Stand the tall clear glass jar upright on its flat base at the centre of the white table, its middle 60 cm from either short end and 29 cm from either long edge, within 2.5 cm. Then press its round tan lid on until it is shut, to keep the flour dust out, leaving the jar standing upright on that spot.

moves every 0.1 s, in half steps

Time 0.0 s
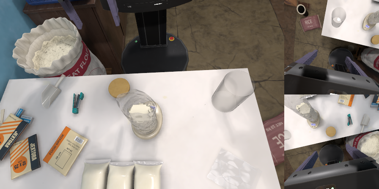C565 R454587354500600500400500503110e426509433 L565579370500600500400500503110e556506454

R500498502 L500498502
R514504498
R534510490
R560518481496496498500
R582524473490488496500
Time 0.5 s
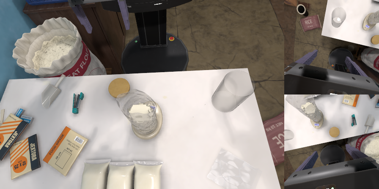C565 R464590350501600498400501500110e430510430 L565579370500600500400500503110e556506454

R594528467484484496500
R599528465480482494500
R601528463480480492500
R601528463480478492500
R603528463478476492500
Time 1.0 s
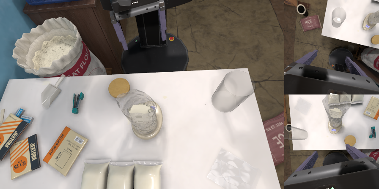C565 R491599340508598483402505481110e440513423 L565579370500600500400500503110e556506454

R603528463476476492500
R601526463476476492500
R603526463476476492500
R601526463476476490500
R601526465476476490500
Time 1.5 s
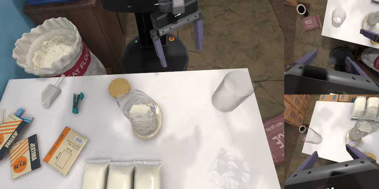C565 R519607330521592466409505459110e452518416 L565579370500600500400500503110e556506454

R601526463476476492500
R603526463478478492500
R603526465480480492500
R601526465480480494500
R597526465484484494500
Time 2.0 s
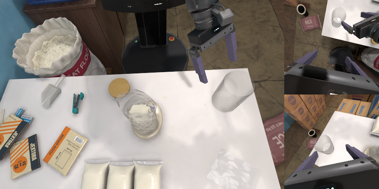C565 R547615320533584456419501441110e466530408 L565579370500600500400500503110e556506454

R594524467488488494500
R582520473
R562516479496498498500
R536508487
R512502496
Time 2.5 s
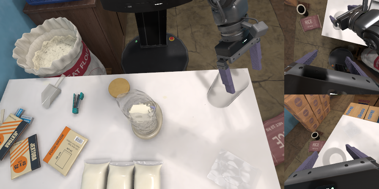C565 R564620314536581454422500438110e480548403 L565579370500600500400500503110e556506455

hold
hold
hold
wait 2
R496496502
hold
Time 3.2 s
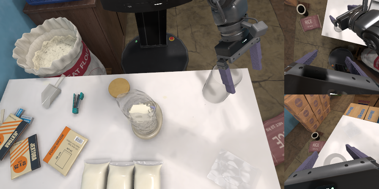C565 R564620314537581454422500438110e480548403 L565579370500600500400500503110e556506454

hold
R494498506
R482498522506506506500
R467498538512510510500
R463498545514512510500
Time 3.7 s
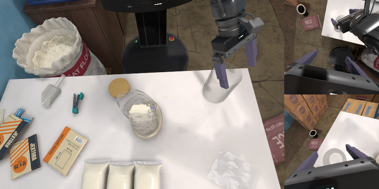C565 R560620319531585457419500442110e479544405 L565579370500600500400500503110e556506454

R465500542514510510500
R478500526
R490498510504502502500
hold
hold
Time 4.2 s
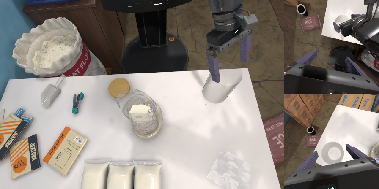C565 R556620323526588461416500445110e478541407 L565579370500600500400500503110e556506454

hold
hold
R500516502
R500536502
R498546500
R498546500
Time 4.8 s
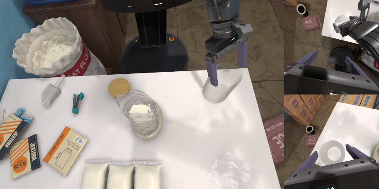C565 R556628323526588461416500445110e479543406 L565579370500600500400500503110e556506454

R498544502
R498534502
R498520502
R498504502
hold
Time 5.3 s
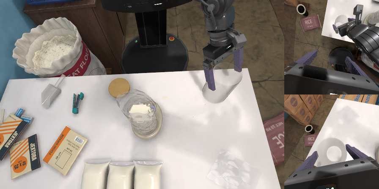C565 R556634323526588461416500445110e480546405 L565579370500600500400500503110e556506454

R498496502500500500476
hold
hold
hold
hold
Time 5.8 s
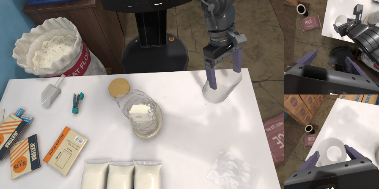C565 R556634323526588461416500445099e480546405 L565579370500600500400500503110e556506454

hold
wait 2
R494476504
R490456506
R480444510
R468452514
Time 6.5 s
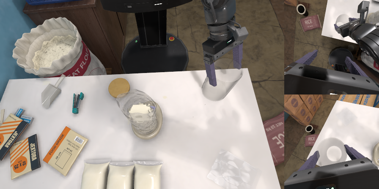C565 R555629324526589461416500445099e478541406 L565579370500600500400500503110e556506454

R476468510
hold
R498496502
hold
R492492504
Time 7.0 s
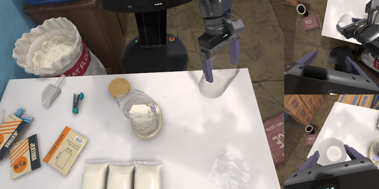C565 R551624325526588461416500445099e475537407 L565579370500600500400500503110e556506454

R470482512
R442470519498502500500
R416460523498506500500
R402458525500506500500
R396462521502506500500
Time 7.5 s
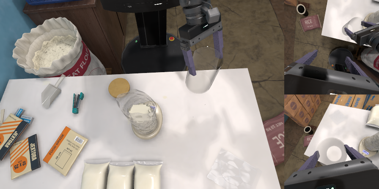C565 R535617330525588459415500448099e463524414 L565579370500600500400500503110e556506454

R392466514502506502500
R390470508500508502500
R388476502500508500500
R388482494500508500500
R386486488500508500500
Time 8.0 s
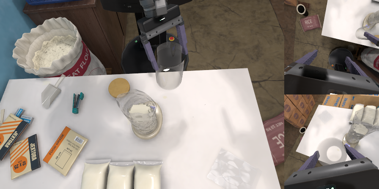C565 R508611331523588458412500453099e444514421 L565579370500600500400500503110e556506454

R388492484500508502500
R388494480500508502500
R390496476500508500500
R390500474500508500500
R392504468500508500500
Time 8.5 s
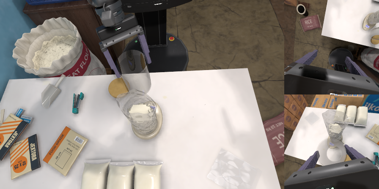C565 R475610325519588457408500460099e430513423 L565579370500600500400500503110e556506454

R395504462500508500500
R399508459498506500500
R403512453498506502500
R411518441500506502500
R423522429500506500500
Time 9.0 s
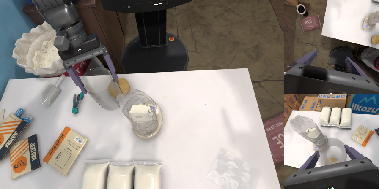C565 R448614312516589456406500465099e422518417 L565579370500600500400500503110e556506454

R447528417498506500500
R473534410
R501542408498502500500
R519548414498502500500
R527548438
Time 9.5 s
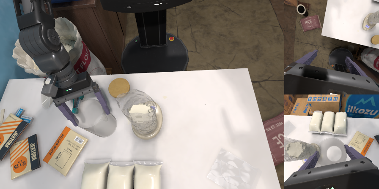C565 R442626288515589456405500468099e424536397 L565579370500600500400500503110e556506455

R520546466
R512532488
R506520498
hold
hold
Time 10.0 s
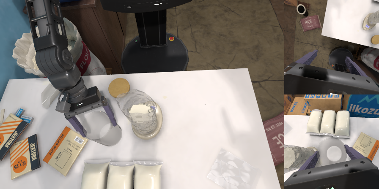C565 R444634283515588455405500469099e426544392 L565579370500600500400500503110e556506455

hold
hold
hold
R502498502
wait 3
R502500502500500500511
hold
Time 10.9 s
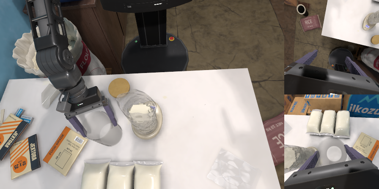C565 R445634283514588455405499468099e427544392 L565579370500600500400500503110e556506455

hold
hold
hold
R498498502
hold
hold
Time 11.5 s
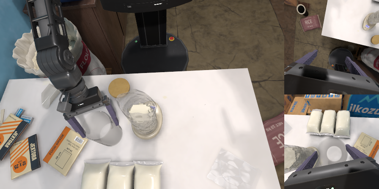C565 R445635283514588455405500468110e427544392 L565579370500600500400500503110e556506455

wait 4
R498498502
hold
hold
hold
R500478502
R500458504
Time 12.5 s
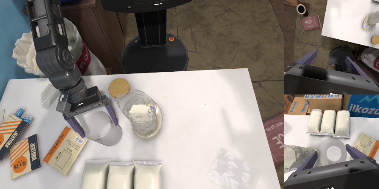C565 R445634283514588456405500468110e427543392 L565579370500600500400500503110e556506455

R496444506
R492442516
R483448542502502500500
R475464572
R483490588504504500500
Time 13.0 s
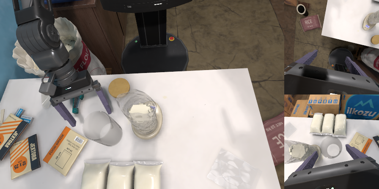C565 R441620291514589456405500469110e423531401 L565579370500600500400500503110e556506455

R497514594506504500500
R511534594506504502500
R521544590506504502500
R525552584506504502500
R525556580506504502500
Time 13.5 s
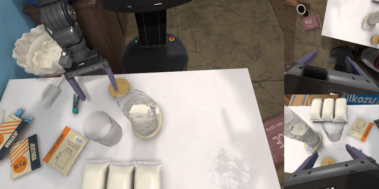C565 R444628314511590459404500473110e424520413 L565579370500600500400500503110e556506454

R527560576506504502500
R527564574506504502500
R523568564506504500500
R517570552504502500500
R510560534
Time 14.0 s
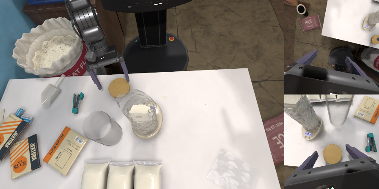C565 R451647333509592463403500477110e432520412 L565579370500600500400500503110e556506454

R504546520
R502524510
R500508504
hold
hold
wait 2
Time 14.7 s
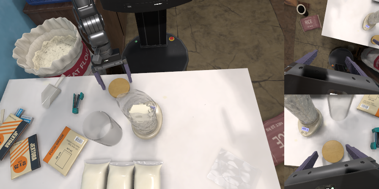C565 R452654336509593463403500477110e435522409 L565579370500600500400500503110e556506454

R498516502
R496536504
R496542504
R498536502
R498522502
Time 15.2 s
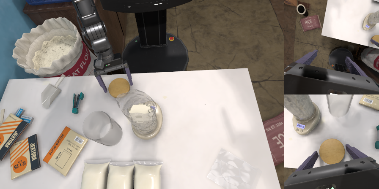C565 R451661336509593463403500477110e436527404 L565579370500600500400500503110e556506454

hold
hold
R500498502500500500476
hold
R500498500
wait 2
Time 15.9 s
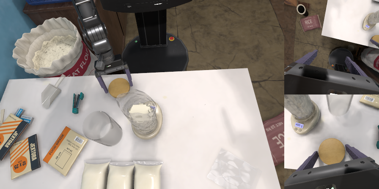C565 R451663336509593463403500477103e436527403 L565579370500600500400500503110e556506454

hold
hold
hold
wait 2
R498474500
R496446496
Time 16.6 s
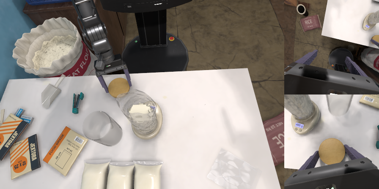C565 R451661336509593463403500477098e436526405 L565579370500600500400500503110e556506454

R490420488
R484406478502498500500
R478400466502496500500
R475400460500496500500
R473404452500496500500
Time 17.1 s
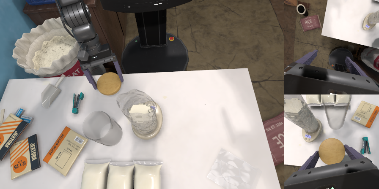C565 R446637329509593464403500475098e426518416 L565579370500600500400500503110e556506454

R473410444500496500500
R473420432498496500500
R473432420498496500500
R479452408500496500500
R489472400500496500500
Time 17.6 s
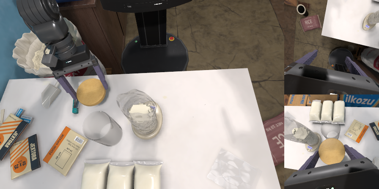C565 R439617308511593465404500471098e422523410 L565579370500600500400500503110e556506454

R505492398498496500500
R517504402
R523510422
R523510446496500500500
R514504472
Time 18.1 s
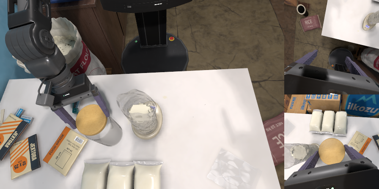C565 R443619286512593465405500469098e429542393 L565579370500600500400500503110e556506455

R504500492
hold
hold
R500504500
R500510500
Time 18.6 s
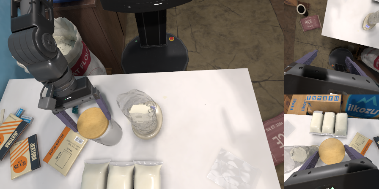C565 R444619284512593464405500469098e430543392 L565579370500600500400500503110e556506455

R500514502
R498512504
R498512502
R500514502
hold
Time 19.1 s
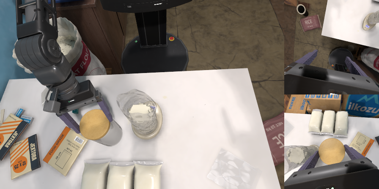C565 R444623284512593464405500469098e429545391 L565579370500600500400500503110e556506455

hold
hold
hold
R498506502
R498516502
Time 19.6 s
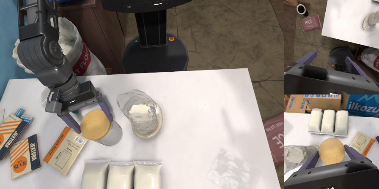C565 R444625284512593464405500469098e429545391 L565579370500600500400500503110e556506455

R500520502
R498524502
R498526502 L498500500
hold
hold
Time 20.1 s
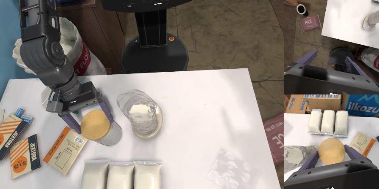C565 R444626284512592463405500469098e429545391 L565579371500600500400500503110e557506454

hold
R498510504
R498502504
R500494504
R500486504
R500484502
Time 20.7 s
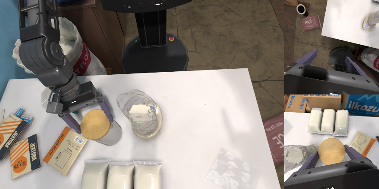C565 R444625284512593465405500469098e429545391 L565579370500600500400500503110e556506454

hold
hold
hold
R498502504
R498508504
R500506502
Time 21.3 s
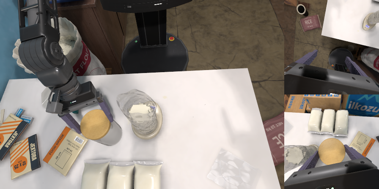C565 R444626284512593465405500469098e429545391 L565579370500600500400500503110e556506455

hold
R500500502
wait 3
R500500502500500500513
hold
hold
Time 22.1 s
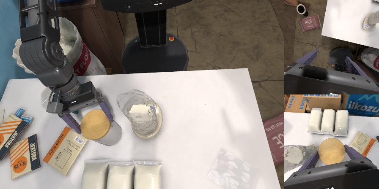C565 R444626284512593464405500469098e429545391 L565579370500600500400500503110e556506455

hold
hold
hold
R498488502
R498470504
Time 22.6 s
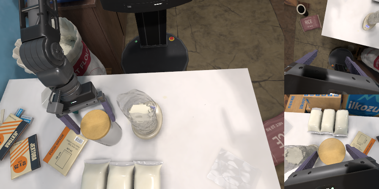C565 R444625284512593465405500469110e429545391 L565579370500600500400500503110e556506455

R490454514
R478444534
R469448556
R469458572
R475472582
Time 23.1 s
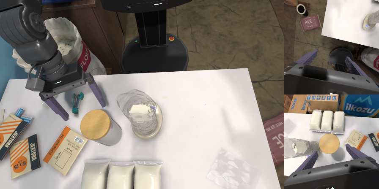C565 R438613295512592464405500469110e424531402 L565579370500600500400500503110e556506455

R483484584
R491492574
R495494556
R497496536
hold
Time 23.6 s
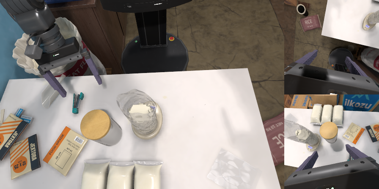C565 R436610312512593464405500469110e419519416 L565579370500600500400500503110e556506454

R500500504
R500500502
hold
hold
hold
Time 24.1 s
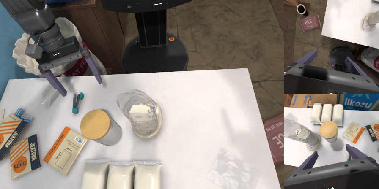C565 R436610312512593464405500469110e419519416 L565579370500600500400500503110e556506454

hold
hold
hold
hold
hold
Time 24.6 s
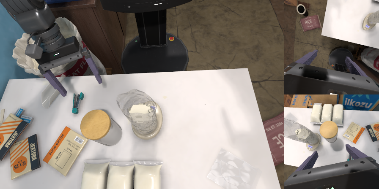C565 R436610312512593465405500469110e419519416 L565579370500600500400500503110e556506454

done
